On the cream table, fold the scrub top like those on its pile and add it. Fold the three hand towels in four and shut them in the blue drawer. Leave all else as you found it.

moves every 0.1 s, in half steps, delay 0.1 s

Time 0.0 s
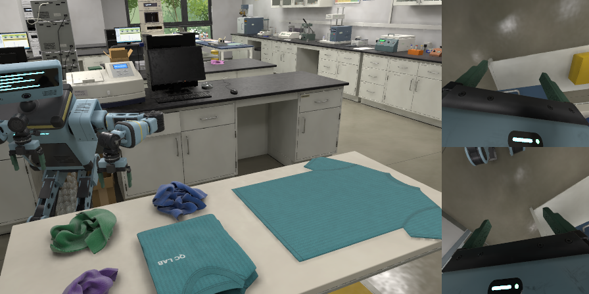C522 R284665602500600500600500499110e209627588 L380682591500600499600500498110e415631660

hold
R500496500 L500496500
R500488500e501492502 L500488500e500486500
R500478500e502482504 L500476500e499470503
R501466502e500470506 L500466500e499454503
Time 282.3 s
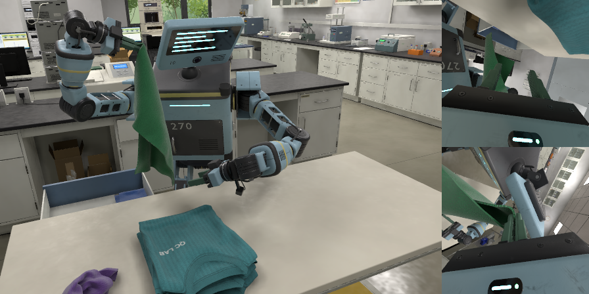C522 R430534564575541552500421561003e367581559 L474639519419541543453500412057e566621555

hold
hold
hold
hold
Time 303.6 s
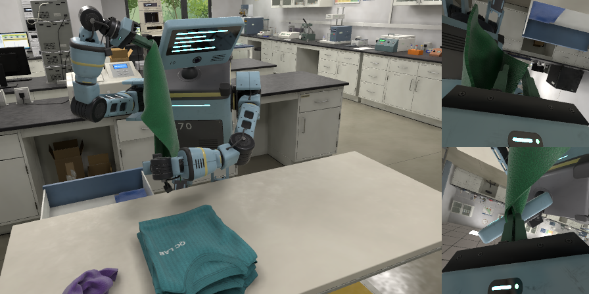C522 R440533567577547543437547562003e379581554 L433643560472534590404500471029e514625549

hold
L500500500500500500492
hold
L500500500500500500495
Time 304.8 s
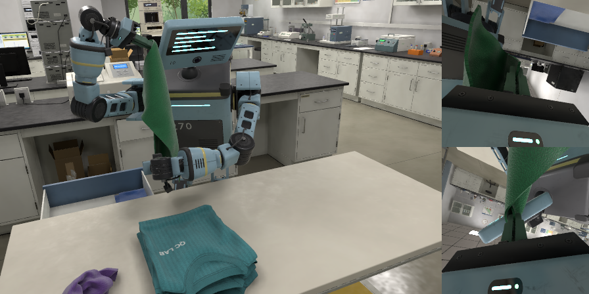C522 R440533567577547543437547562003e379581554 L433643560472534590404500471003e514625549

hold
hold
hold
hold
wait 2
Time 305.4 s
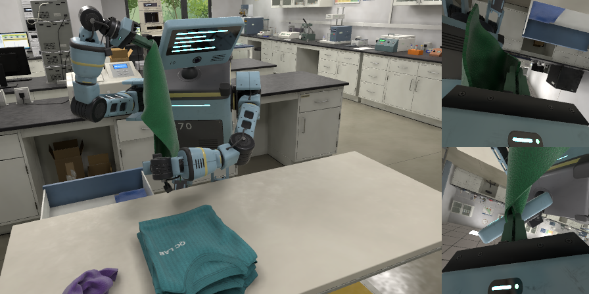C522 R440533567577547543437547562003e379581554 L433643560472534590404500471003e514625549

hold
hold
R492500497493498503500 L512488467494490496500
R484502494486496508500e492478508 L523476436487482490500e534460482
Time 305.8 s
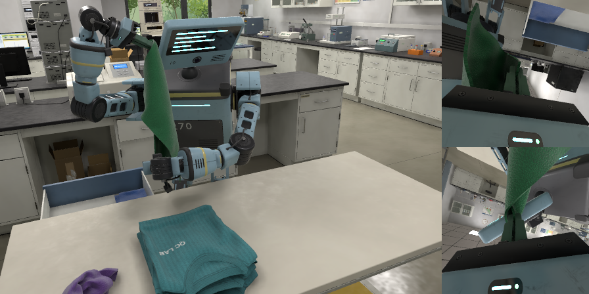C522 R440533567577547543437547562003e379581554 L433642559472535590405500470003e514625549

R484502492484494509500e483470511 L531468422484478487500e535450479
R484504494482492510500e478470514 L529470423484478487500e533454486
R482502494482492510500e476468516 L527470424485478489500e528456489
R482502492484494509500e476470516 L528470426485478489500e526456489
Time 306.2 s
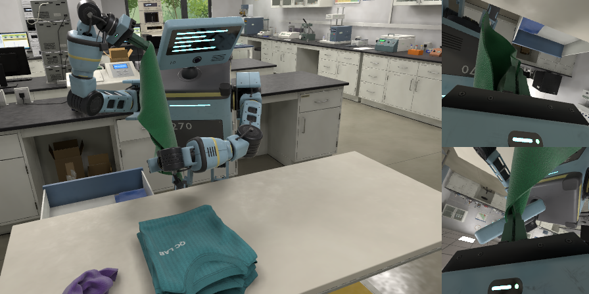C522 R436534565571558540431549553003e376576557 L439636543462547579411504455003e521616546

R482502492484494509500e479472517 L531472422484476487500e522456491
R482504492482494510500e479472517 L533474428484478487500e523458493
R477512486479492511500e462466529 L545480451484476487500e557468496
R473522477475490513500e448462541 L559490480481474486500
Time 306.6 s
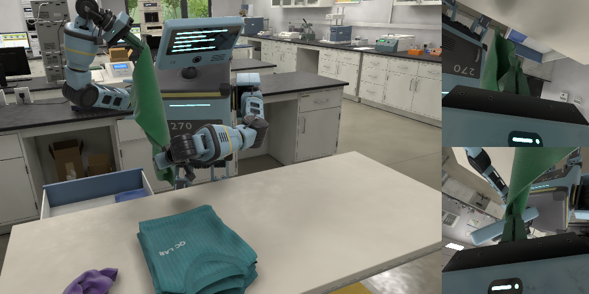C522 R432535563565567535425550543003e372569561 L446630527454560566420505440003e526606543

R470524474476490514500e443456552 L568494491481474486500
R468526474476490514500e449454554 L570494492484474487500
R467526473475490513500e457460553 L568494491484474487500
R467524473473490513500e469464545 L568494491481474486500
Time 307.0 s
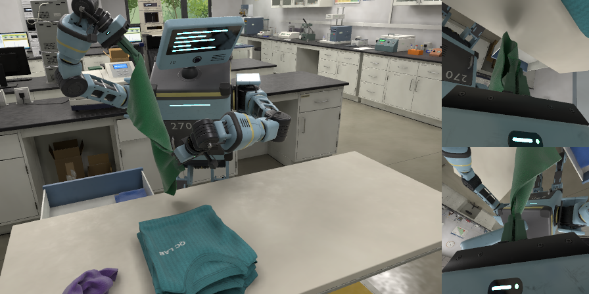C522 R425540558555579527417548528003e361560571 L461628524450572547434503425003e546602545

R467524473473490513500e476470540 L570494491480474484500
R469526472474490515500e481478532 L570490492483474485500
R471536473476490514500e482494520 L569476500483474485500
R477544475476490514500 L568460508481474486500
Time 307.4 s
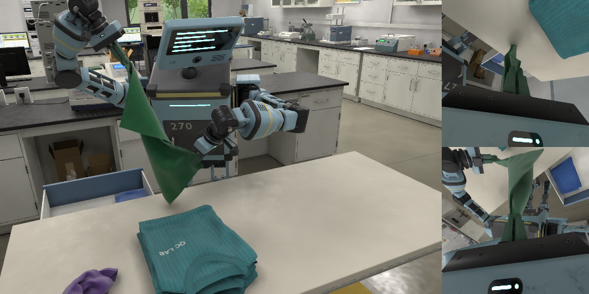C522 R418546552545588515411543513003e355554579 L476626523451583526450498413003e563596550

R479548476476490514500 L568454513481474486500
R481548475473490513500e479512511 L568450513483474485500
R480548473475490513500e476512514 L568452513483474485500
R479548476476490514500 L569450515481474486500
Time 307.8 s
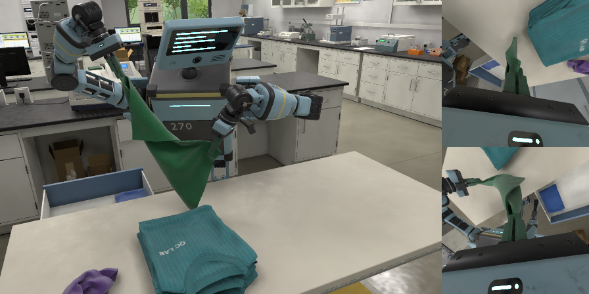C522 R413557546535594501406535499003e350557582 L491616525457590505468489406003e578588558

R481548475476490514500 L571452514481474486500
R481548475476490514500 L568450513483474485500
R488548481475490513500 L551444513486478486500
R493550488477492512500 L534438514486480488500e508462520
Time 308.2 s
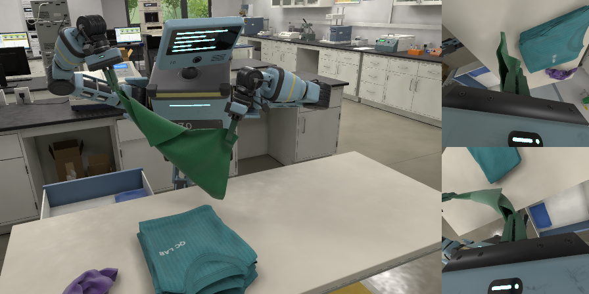C522 R409567541525596486404523486003e346562584 L505605528467593485485479403003e588581568

R495552493477492512500 L527436513487482490500e503458518
R495552493479492513500 L527436513489484489500
R497554493479490513500e480520515 L527436513489482489500
R499548492479492511500 L524440512488484492500
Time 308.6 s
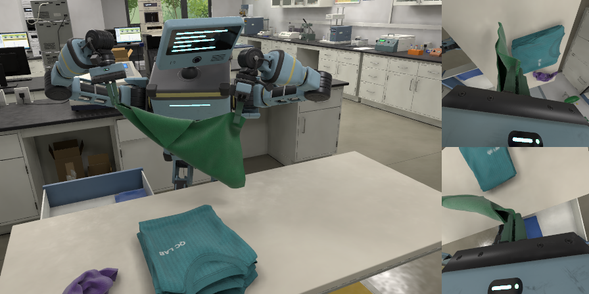C522 R408579540518594472403511477003e341567586 L512591531477593472495471405003e589573572

R498530496486494508500 L516462506491490495500
L505486502
hold
hold
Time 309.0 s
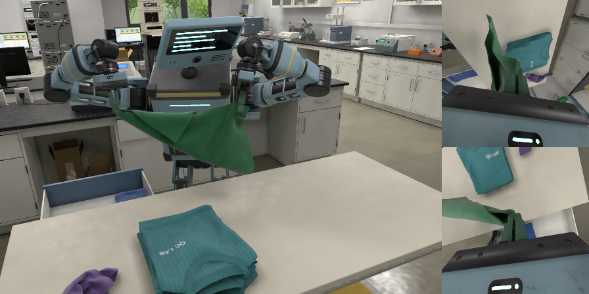C522 R408584539515592465404505473003e338570588 L514584533482592467500466406003e589569574

hold
hold
hold
hold
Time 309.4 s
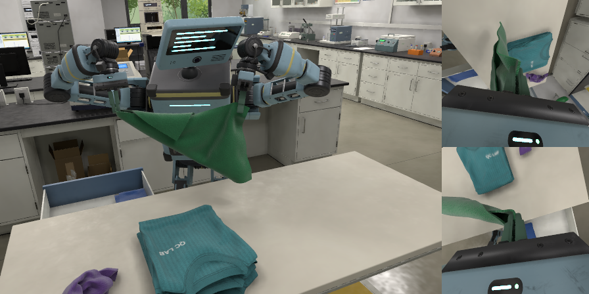C522 R408584539515592465404505473003e338570588 L514584533482592467500466406003e589569574

hold
hold
hold
hold
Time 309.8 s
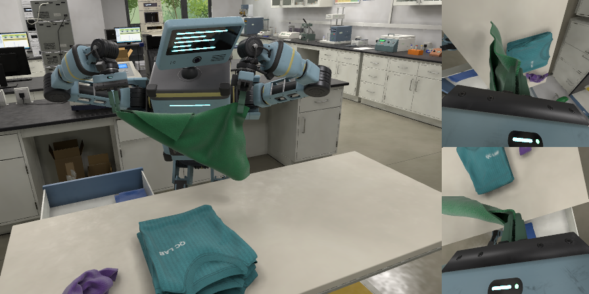C522 R408584539515592465404505473003e338570588 L514584533482593467500466406003e589569573

hold
hold
hold
hold
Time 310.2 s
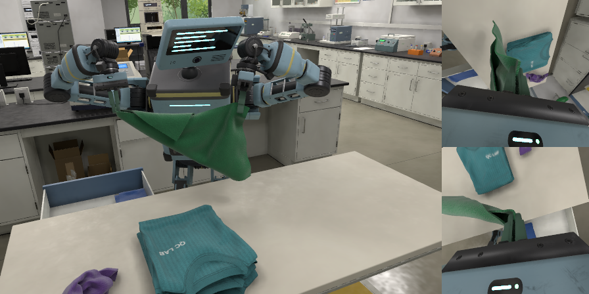C522 R408584539515592465404505473003e338570588 L514584533482593467500466406003e589569573

hold
hold
hold
hold
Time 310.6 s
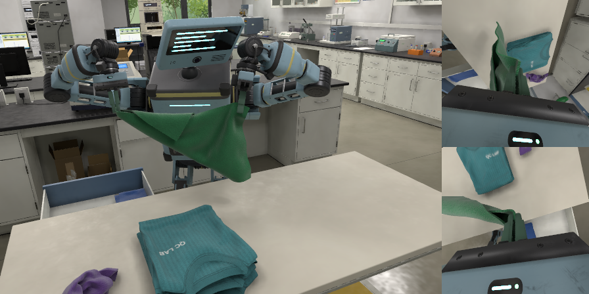C522 R408584539515592465404505473003e338570588 L514584533482593467500466406003e589569573

hold
hold
hold
hold
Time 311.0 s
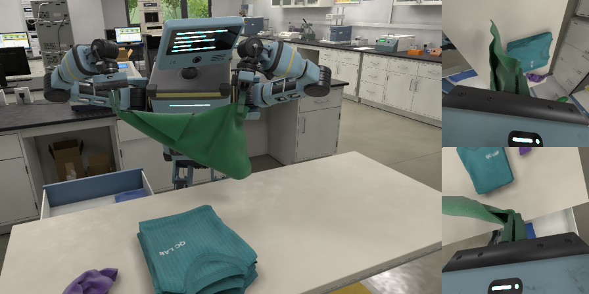C522 R408584539515592465404505473003e338570588 L514584533482593467500466406003e589569573

hold
hold
hold
hold
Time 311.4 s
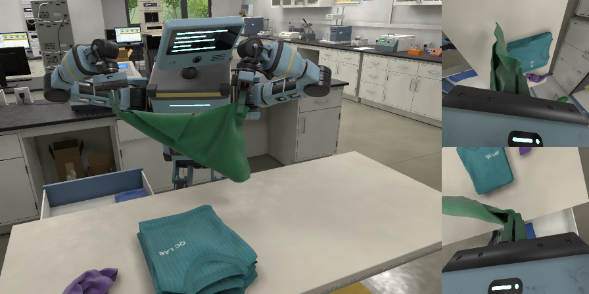C522 R408584539515592465404505473003e338570588 L514584533482593467500466406003e589569573

hold
hold
hold
hold
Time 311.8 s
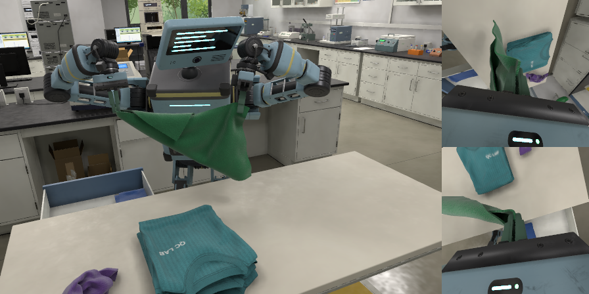C522 R408584539515592465404505473003e338570588 L514584533482593467500466406003e589569573

hold
hold
hold
hold
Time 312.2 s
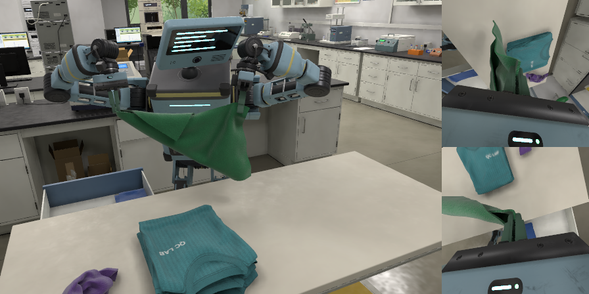C522 R408584539515592465404505473003e338570588 L514584533482593467500466406003e589569573

hold
hold
hold
R504530500499492509500 L489466500492498501500
R510558498498482516500 L478432500485496500500
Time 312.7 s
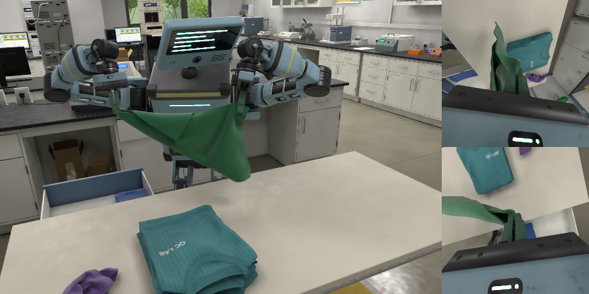C522 R408584539515592465404505473003e338570588 L514584533482593467500466406003e589569573

R513570499499478520500 L472418501480496499500e471450497
R511570500499478520500 L470420500481496501500e471452499
R513570499497478519500 L472420501481496501500e470454500
R515568500497480519500 L472420501481496501500e468456500
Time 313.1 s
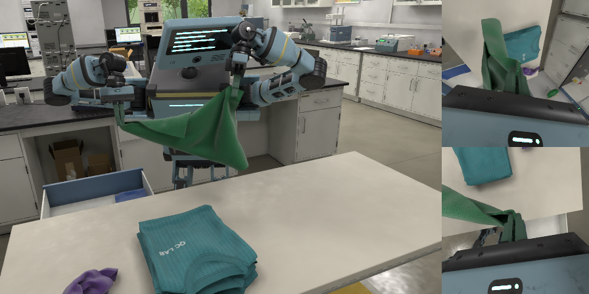C522 R410598539507594466409492459003e339574585 L509569533482588455503455411003e583560573

R526562500499484518500 L461426501480496504500e465458499
R536556498499488518500 L449434502480496508500e462460498
R542554498499488518500 L444438501478496509500e459460500
R542552498498488516500 L444438501480496508500e459462500
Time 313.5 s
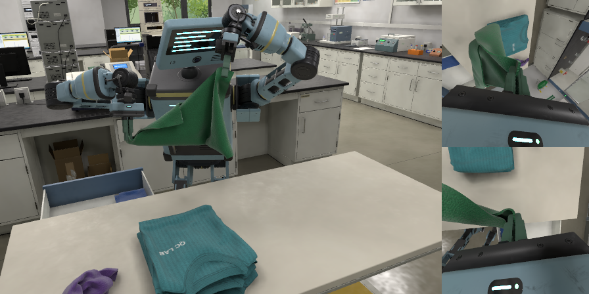C522 R416612538499594465417480449003e344577578 L500552534481580443507443418003e575550572

R540552498498490516500 L444436501480496510500e456462503
R538550497497492514500 L447440503480496510500e459464506
R523532499498494510500 L468464502487498505500
hold
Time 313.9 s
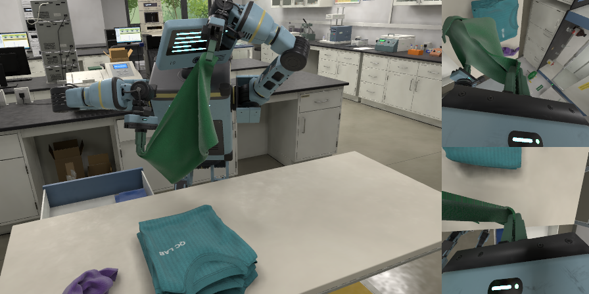C522 R425623538491593463424470443003e353578569 L488540534478570432513433427003e565542573

R498504501
L504496500
hold
hold
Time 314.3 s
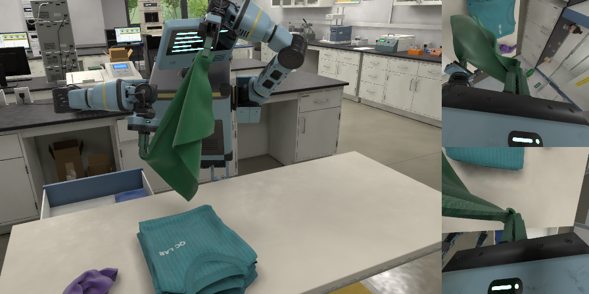C522 R426624538491592462425469442003e355578568 L487538534478568430514432428003e564541573

hold
hold
hold
hold
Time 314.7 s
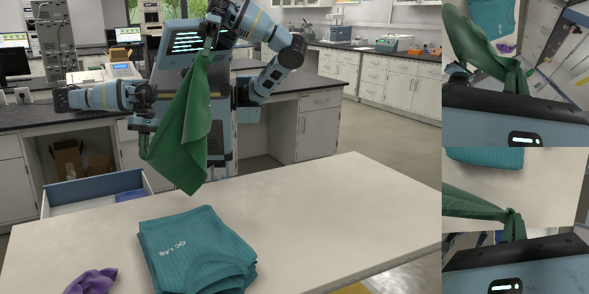C522 R426624538491592462425469442003e355578568 L487538534478568430514432428003e564541573

hold
hold
hold
hold
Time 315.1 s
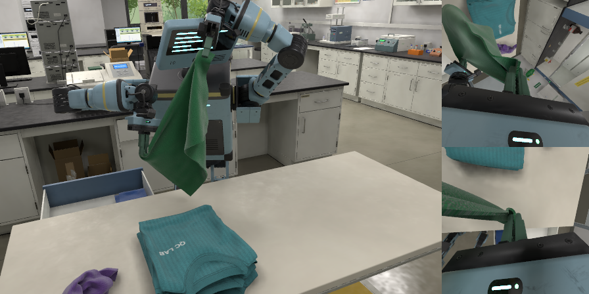C522 R426624538491592462425469442003e355578568 L487538534478568430514432428003e564541573

hold
hold
hold
R481480501503506497500 L528524499507502497500
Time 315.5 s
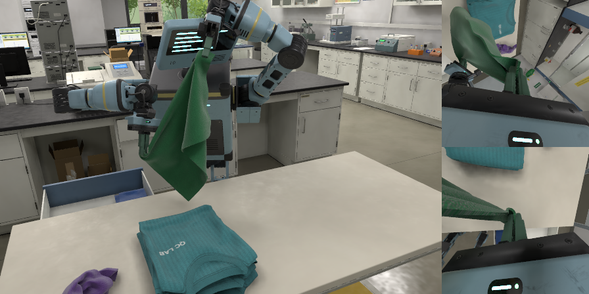C522 R426624538491592462425469442003e355578568 L487538534478568430514432428003e564541573

R466456501502512490500 L549552497515504494500
R460444502502516488500e458482539 L558566498519504494500
R461440501502516488500e462478539 L556568499520504492500
R461440501503514486500 L556568499522504491500
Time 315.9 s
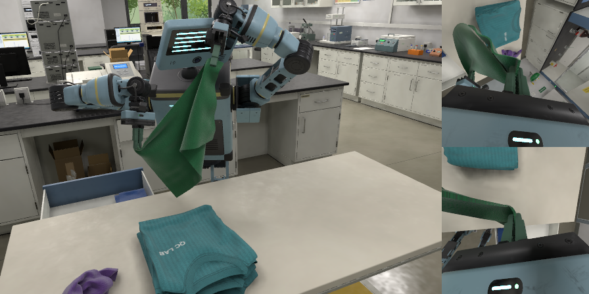C522 R422618538493593464420473446003e349576573 L493545534479573435511436424003e571547572

R464440502501514487500 L554568499520504492500
R470440501501514491500 L543572499519504494500e538538504
R481440501500512496500 L532578500520504496500e534538503
R485440500500510496500 L528580499519504499500e531542502
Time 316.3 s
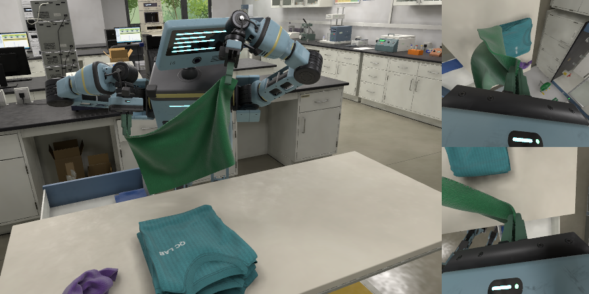C522 R413603539498594465412482456003e343573580 L505562533482584449504449414003e580556572

R485440500501510497500 L528582499519502499500e529546501
R486438502500510496500 L526578500519502499500e528542504
R486444502500510496500 L524574501519504499500e526540505
R489464500499508498500 L516544502
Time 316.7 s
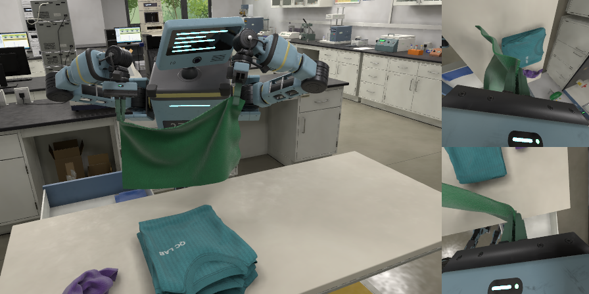C522 R410590539498594466409485462003e344568582 L511580533482591461502461408003e587566573

L504516500504500500500
hold
hold
hold
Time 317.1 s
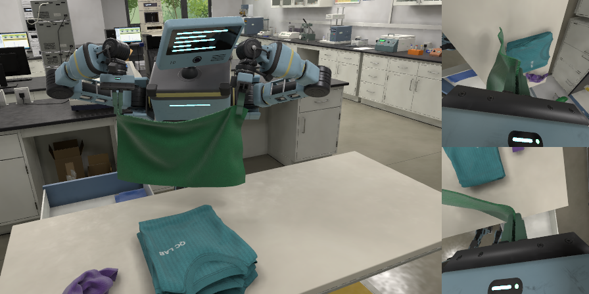C522 R409586539498594466407485465003e344566583 L513586533482592466501466406003e589569573

hold
hold
hold
R500500500
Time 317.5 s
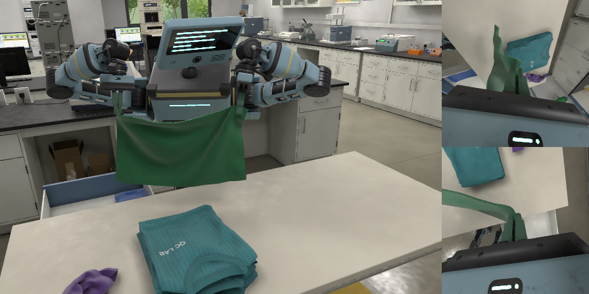C522 R409586539498594466407485465003e344566583 L513586533482592466501466406003e589569573

hold
hold
L501500502503500501500
hold
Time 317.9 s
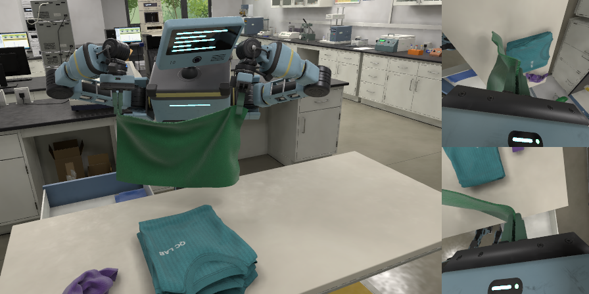C522 R409586539498594466407485465003e344566583 L513586533482592466501466406003e589569573

hold
hold
hold
hold
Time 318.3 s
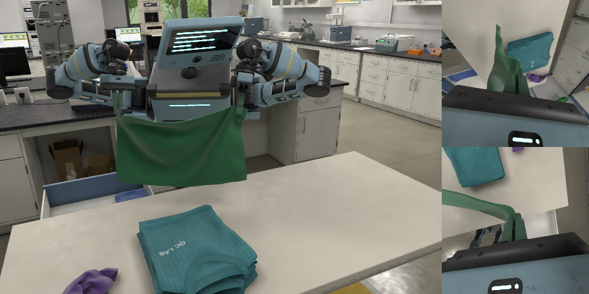C522 R409586539498594466407485465003e344566583 L513586533482593467501466406003e589569573

hold
hold
hold
hold
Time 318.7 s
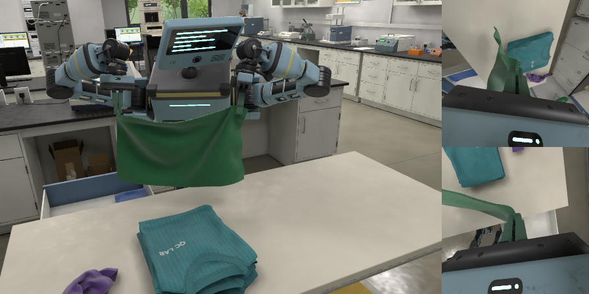C522 R409586539498594466407485465003e344566583 L513586533482593467501466406003e589569573

hold
hold
hold
hold
